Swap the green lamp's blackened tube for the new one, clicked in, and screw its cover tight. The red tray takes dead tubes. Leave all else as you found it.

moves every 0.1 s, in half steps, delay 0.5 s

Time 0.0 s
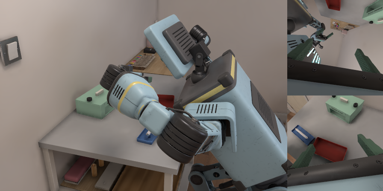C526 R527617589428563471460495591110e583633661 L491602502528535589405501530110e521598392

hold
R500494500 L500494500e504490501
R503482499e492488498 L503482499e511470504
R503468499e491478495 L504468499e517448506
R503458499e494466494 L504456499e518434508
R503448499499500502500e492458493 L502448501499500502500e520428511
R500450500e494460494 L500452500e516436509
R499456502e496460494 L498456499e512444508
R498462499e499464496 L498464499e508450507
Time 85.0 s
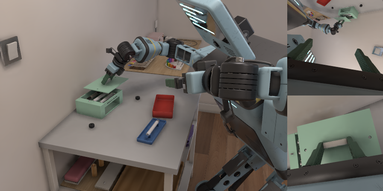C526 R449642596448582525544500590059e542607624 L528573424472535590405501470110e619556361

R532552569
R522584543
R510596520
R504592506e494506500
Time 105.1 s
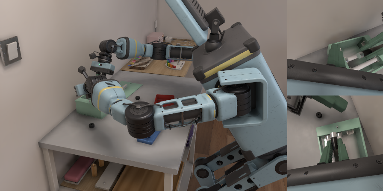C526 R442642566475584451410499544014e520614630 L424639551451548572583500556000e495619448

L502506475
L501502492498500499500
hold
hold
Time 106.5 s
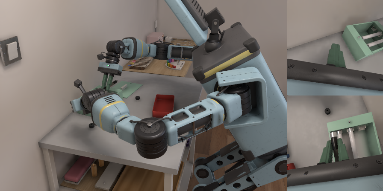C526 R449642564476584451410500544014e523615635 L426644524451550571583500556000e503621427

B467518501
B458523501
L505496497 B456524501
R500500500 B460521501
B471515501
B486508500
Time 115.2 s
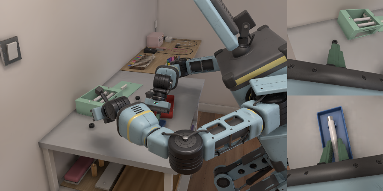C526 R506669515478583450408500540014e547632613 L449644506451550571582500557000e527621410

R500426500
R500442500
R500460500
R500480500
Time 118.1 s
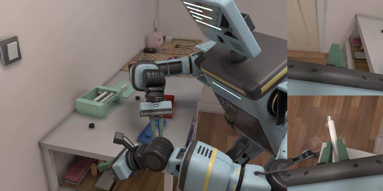C526 R509642456506584446401500489014e492617558 L464643420422550537543500590000e581621376

R451502581500510500500
R447504586500510500500
R445504587500512500500
R445502587501512498500
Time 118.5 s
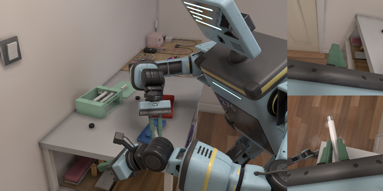C526 R507642459505584446400500490014e492618560 L464643420422550537543500590000e580621376

R445502587503512499500e526492582
R445504587502512501500e530488577
R445502585500512500500
R443502585500510500500
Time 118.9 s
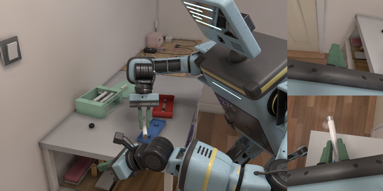C526 R494643479500584445400500499014e495619583 L464642420422550537543500590000e580621376

R443504587500510500500
R445504587500512500500
R445502587500512500500
R445502587502512501500
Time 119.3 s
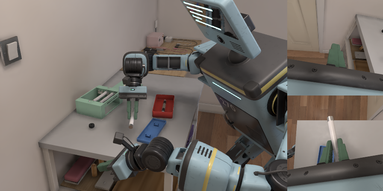C526 R484643496496584446400500507014e500618597 L464642420422550537543500590000e580621376

R445504587502512501500
R445504587500512500500e531486535
R445502587500512500500e528486530
R445502587500512500500e524490524
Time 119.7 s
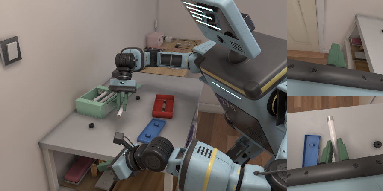C526 R471644515492584446401500516014e508617611 L464642420422550537543500590000e580621376

R445504587500512500500
R445504587500512500500
R445502587502512501500
R443502587502512501500
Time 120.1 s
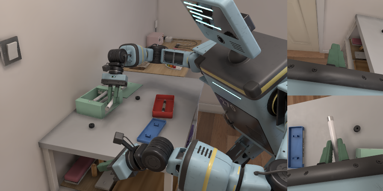C526 R457644537486584447403500526014e517614621 L464642420422550537543500590000e580621376

R443502587500512500500
R445506585500512500500
R450510578502510501500
R466520554502508501500
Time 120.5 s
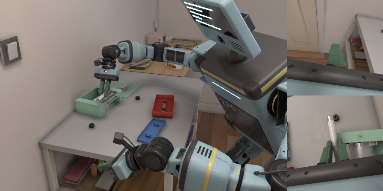C526 R447645554482584448406501533014e519613624 L464642420422550537543500590000e580621376

R483526528
R493520510
hold
hold
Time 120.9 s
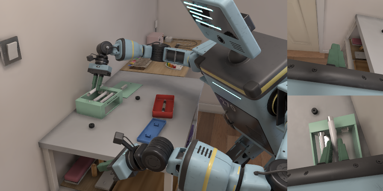C526 R435646574478584450409501541014e519614624 L464642420422550537543500590000e580621376

hold
hold
hold
hold
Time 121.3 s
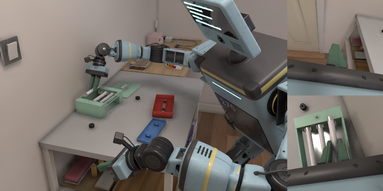C526 R431650579477584451410500544014e518615623 L464642420422550537543500590000e580621376

R502498501
hold
R500500500
hold
R500500500
R506500508
R508500513
R507500511497500501500
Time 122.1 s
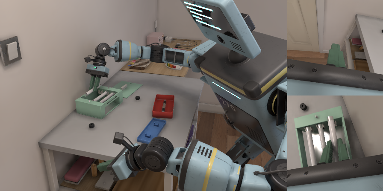C526 R431650579477584451410500544014e518615623 L464642420422550537543500590000e580621376

R503500505
R499500502500500500500
hold
R500502500
R500506500
R499510502
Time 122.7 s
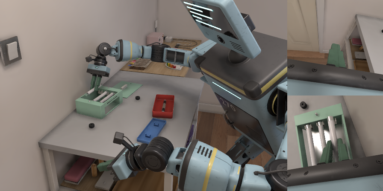C526 R432650581476584451410500543014e520614624 L464642420422550537543500590000e580621376

R499512502
R500512500
R500510500
R500510500
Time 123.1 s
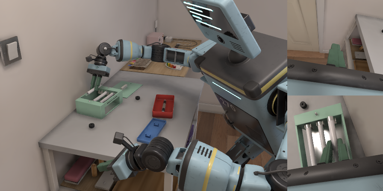C526 R432650581476584451410500543014e520614624 L464642420422550537543500590000e580621376

R500510500
R500516500
R500520500
R502520501
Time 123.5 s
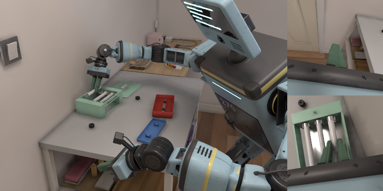C526 R432653582476584451410500544014e520615624 L464642420422550537543500590000e580621376

R502520501
R502520501
R500520500
R500520500
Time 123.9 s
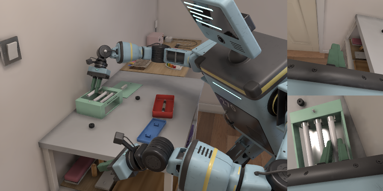C526 R432654582476584451410499543014e520615624 L465642420422550537543500590000e580621376

R500520500
R502522501
R501522498
R501524498
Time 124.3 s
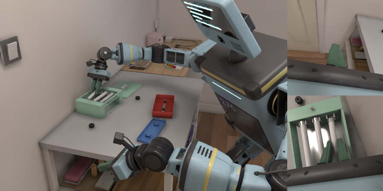C526 R432656582476584451410499543014e520616624 L464642420422550537543500590000e580621376

R500524500
R500524500
R500524500
R500522500
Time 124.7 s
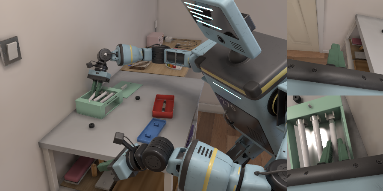C526 R432658582476584452410499544015e520616624 L465642420422550537543500590000e580621376

R501522503
R501526503e501496503
R501530503e501496503
R501536503e500506500
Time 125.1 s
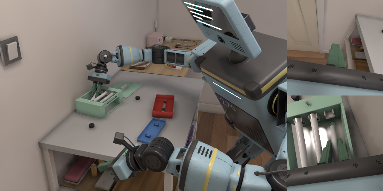C526 R432661582476584452410500544015e520617624 L465642420422550537543500590000e580621376

R501540503
R499504502501500498500
L495504503
R499504502
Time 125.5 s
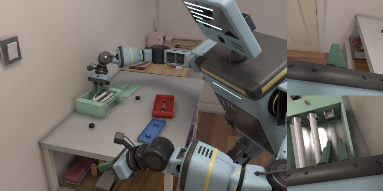C526 R432662582475584451410499544015e520617624 L465642420422550537543500590000e580621376

hold
hold
hold
R504506501501500498500
